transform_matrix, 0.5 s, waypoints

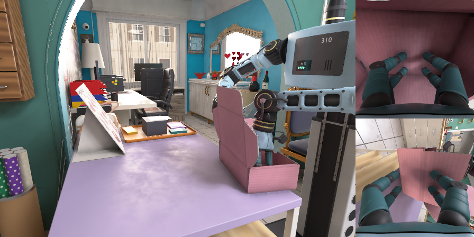R 396 -73 870, 18 90 -41, 8 40 91, 60, tips 18 -38 131, 19 38 131, -19 37 131, -19 -38 131. L 458 93 821, 16 -3 -99, 19 98 0, 30, tips 19 23 131, 19 -23 131, -19 -23 132, -19 23 131. Base. Camera 880 559 1130, -34 -91 -23, -94 35 -1
right matrix: -0.981 0.080 0.178 0.396 0.196 0.399 0.896 -0.073 0.001 0.913 -0.407 0.870; gripper: 0.060; thumb: 0.018 -0.038 0.131; index: 0.019 0.038 0.131; middle: -0.019 0.037 0.131; ring: -0.019 -0.038 0.131
left matrix: -0.969 0.186 0.165 0.458 0.183 0.983 -0.030 0.093 -0.168 0.001 -0.986 0.821; gripper: 0.030; thumb: 0.019 0.023 0.131; index: 0.019 -0.023 0.131; middle: -0.019 -0.023 0.132; ring: -0.019 0.023 0.131
base: 0.000 0.000 0.000

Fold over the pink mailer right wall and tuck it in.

right matrix: -0.981 0.080 0.179 0.399 0.196 0.400 0.895 -0.066 0.000 0.913 -0.408 0.872; thumb: 0.019 -0.038 0.131; index: 0.019 0.039 0.131; middle: -0.019 0.039 0.131; ring: -0.019 -0.039 0.131
left matrix: -0.969 0.185 0.163 0.458 0.182 0.983 -0.033 0.094 -0.166 -0.003 -0.986 0.815; gripper: 0.029; thumb: 0.019 0.022 0.131; index: 0.019 -0.023 0.132; middle: -0.019 -0.023 0.131
